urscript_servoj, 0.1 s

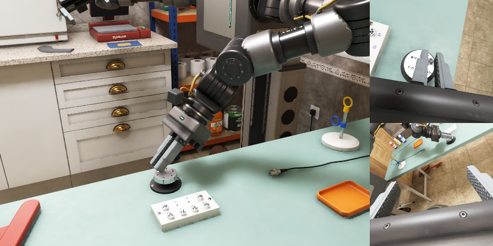R joints 86 35 -62 88 -62 44 -96, 538 -68 1109, -23 90 -37, 93 9 -36, 110. L joints 100 76 -123 126 -34 -43 -56, 513 440 847, 70 5 -72, 7 -100 -1, 12. Torso joints 653. Camera 712 1038 1224, -36 -84 -41, -91 40 -1
servoj([1.5051, 0.6023, -1.0750, 1.5345, -1.0808, 0.7647, -1.6781]) # right
rq_move(0) # right
servoj([1.7459, 1.3246, -2.1414, 2.2003, -0.5905, -0.7451, -0.9754]) # left
rq_move(228) # left
set_torso([0.653])

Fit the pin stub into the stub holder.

servoj([1.5060, 0.6008, -1.0766, 1.5313, -1.0813, 0.7656, -1.6796]) # right
servoj([1.7401, 1.3235, -2.1428, 2.1961, -0.5811, -0.7444, -0.9811]) # left
rq_move(255) # left
